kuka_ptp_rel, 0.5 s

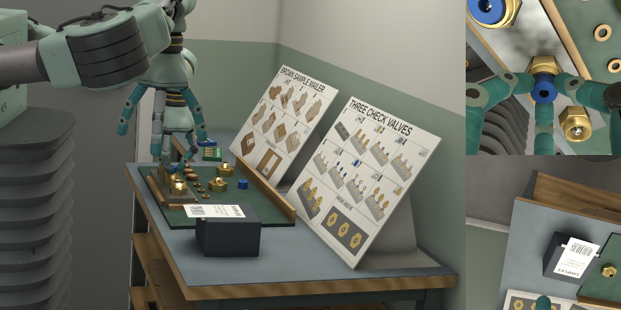R joints 104 35 -80 117 -115 125 131, 403 -135 256, 0 0 -100, 0 100 0, 142, tips 0 -82 147, 71 41 147, -71 41 147. L joints 76 66 -81 122 -132 109 34, 400 329 75, 0 0 -100, 97 25 0, 19, tips 0 19 146, 15 -9 146, -15 -7 146. Torso joints 330. Base. Camera 502 -1451 572, 2 97 -25, 100 0 7

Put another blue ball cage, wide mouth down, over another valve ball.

L: PTP_REL {A1 0.42, A2 -0.06, A3 0.09, A4 -0.05, A5 0.15, A6 0.45, A7 -0.21}
L: GRIP(24.4)
L: SET_thumb({thumb_x 0.0, thumb_y 10.7, thumb_z 3.6})
L: SET_index({index_x 12.3, index_y -7.2, index_z 5.3})
L: SET_middle({middle_x -12.5, middle_y -7.7, middle_z 5.4})
